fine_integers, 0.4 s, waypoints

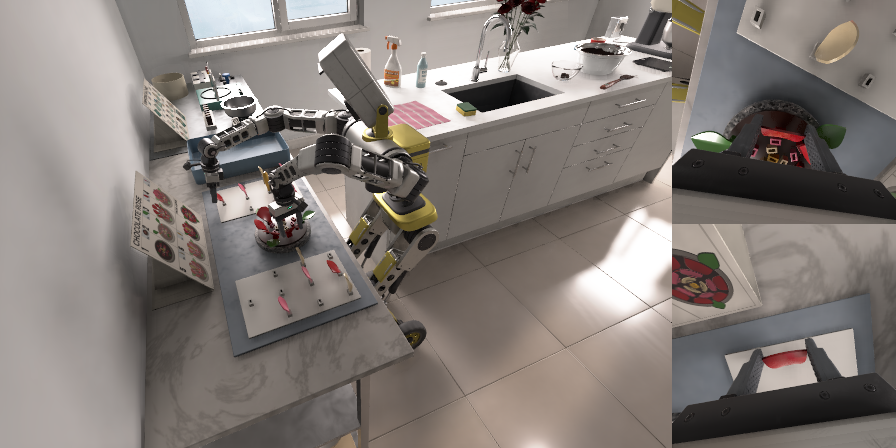R 609 -333 70, 17 0 -98, -2 -100 0, 58. L 387 34 90, -2 5 -100, 98 21 -1, 58. Base. Camera 569 965 895, -27 -71 -65, -92 39 -5
60903,-33271,7014,31283,-247,2744,5768,38683,3408,8962,-19429,-24097,-388,5768,0,0,0

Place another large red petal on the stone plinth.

60991,-33257,8388,31296,-254,2743,5393,38678,3411,8970,-19430,-24099,-388,5400,-7,0,0
